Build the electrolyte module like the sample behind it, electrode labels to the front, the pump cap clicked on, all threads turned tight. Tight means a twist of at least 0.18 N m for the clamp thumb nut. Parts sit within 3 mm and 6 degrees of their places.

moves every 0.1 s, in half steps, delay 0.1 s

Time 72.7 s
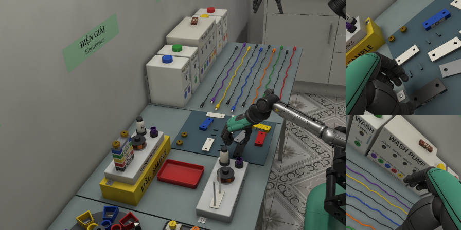C533 R599645673501600499407501536096t515488623i521606624m504606625r487607622l472604602e686647685 L543714524502600504591500459035t515478625i521428626m504428625r487428621l473425609e621670448

L505520512
L502506504
hold
hold
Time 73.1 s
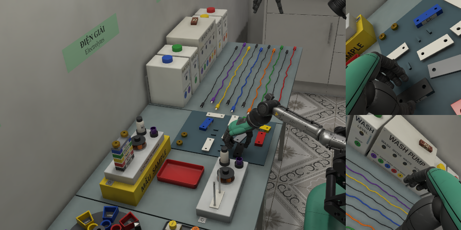C533 R599645673501600499407501536096t515488623i521606624m504606625r487607622l472604602e686647685 L544718526502600505591500459035t515478625i521428626m504428625r487428621l473425609e620671448

L500500500t500502500i500498500m500498500r500498500l500498500
L500504500
L501516498
L501524498
L501526498
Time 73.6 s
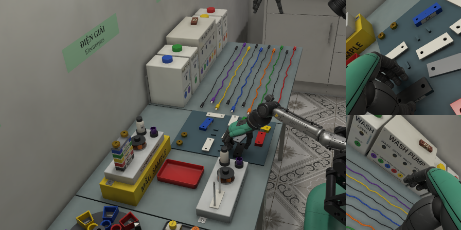C533 R599645673501600499407501536096t515488623i521606624m504606625r487607622l472604602e686647685 L544720526502600505591500459038t515480625i521426626m503426625r487426621l472424609e620671448

L500522500
L500514500
hold
hold
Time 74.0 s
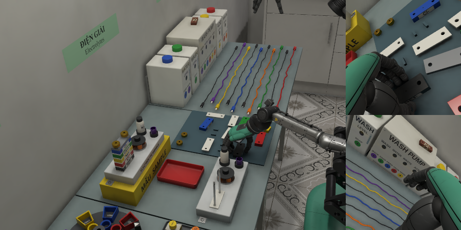C533 R599645673501600499407501536096t515488623i521606624m504606625r487607622l472604602e686647685 L544724526502600505591500458038t515480625i521426626m503426625r487426621l472424609e620671448

L500498500
Lt500496500i500504500m501503500r500502500l500502500
Lt500494500i500506500m501505500r500505500l500507500
Li500506500m500505500l500505500
Lt500495500i500506500m500505500r500505500l500504500
Lt501497499i500503499m500501499r500506500l500506500
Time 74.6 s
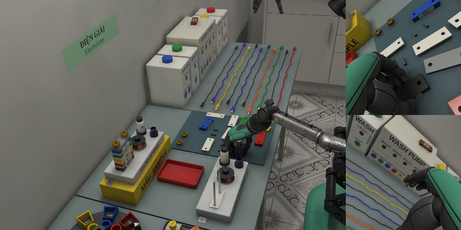C533 R599645673501600499407501536096t515488623i521606624m504606625r487607622l472604602e686647685 L544724526502600505591500459029t515475625i521431626m504431625r487430621l472429610e620671448

Lt501488497i500506498m500502499r500506500
Lt502480494i500510497m500504498
Lt502478493i500512497r501503499
L500496500t501478493i499513496m500505498r501504499
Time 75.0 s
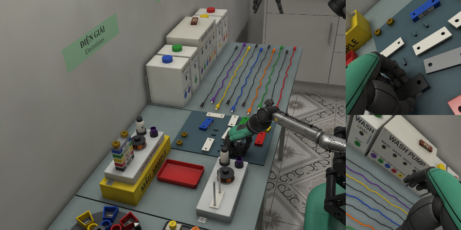C533 R599645673501600499407501536096t515488623i521606624m504606625r487607622l472604602e686647685 L544724526502600505591500459025t515473624i521432625m504433625r487434622l472434610e620671448

L500478497l500501500
L497452492r500503499
L490422475m500505499r500503499
L481400457500502500500
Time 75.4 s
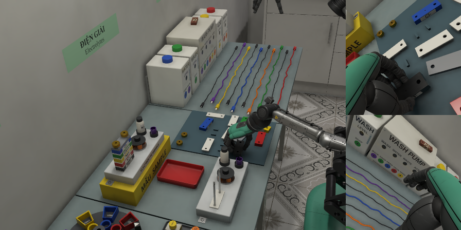C533 R599645673501600499407501536096t515488623i521606624m504606625r487607622l472604602e686647685 L543718525502600505591500459024t516472624i520432625m504433624r487435622l472435610e621670448

L475394441
L471402430
L463424417
L458446405500502500500
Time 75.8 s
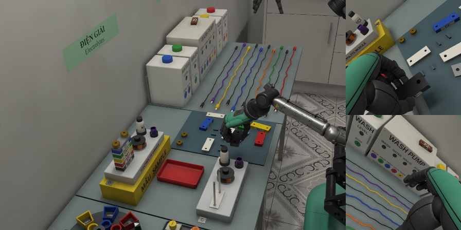C533 R599645673501600499407501536096t515488623i521606624m504606625r487607622l472604602e686647685 L538697512502600505591500458024t516472624i520432625m504433625r487435622l472436610e623667447

L451460389
L446464376500504500500
L443468371
L443476374t499479494i500513497
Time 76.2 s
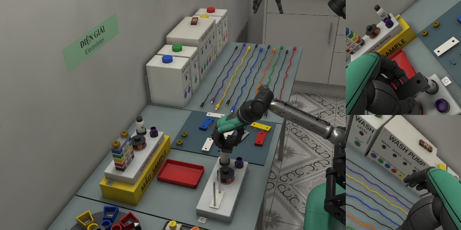C533 R599645673501600499407501536096t515488623i521606624m504606625r487607622l472604602e686647685 L529690492503600505590500456024t516472624i520432625m504433625r487435622l472436610e623667447

L449490384499502502500
L455504400
L467510426
L480512450497500500500e478496513
